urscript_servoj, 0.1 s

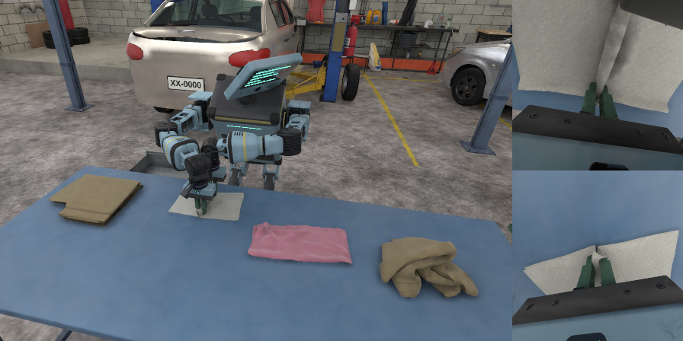R joints 127 10 -91 61 -87 90 51, 630 -59 834, 0 0 -100, 0 -100 0, 11. L joints 132 3 -97 83 99 -85 79, 501 -56 834, 0 0 -100, 1 -100 0, 8. Torso joints 290. Base. Camera 1524 327 1588, -84 -17 -51, -20 98 2
servoj([2.2139, 0.1740, -1.5931, 1.0679, -1.5226, 1.5790, 0.8981]) # right
rq_move(230) # right
servoj([2.3019, 0.0496, -1.6854, 1.4423, 1.7192, -1.4814, 1.3858]) # left
rq_move(236) # left
set_torso([0.290])
set_base([0.000, 0.000, 0.0000])

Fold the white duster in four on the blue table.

servoj([2.2099, 0.1769, -1.5948, 1.0737, -1.5255, 1.5733, 0.9008]) # right
rq_move(241) # right
servoj([2.2978, 0.0440, -1.6867, 1.4308, 1.7247, -1.4878, 1.3788]) # left
rq_move(241) # left
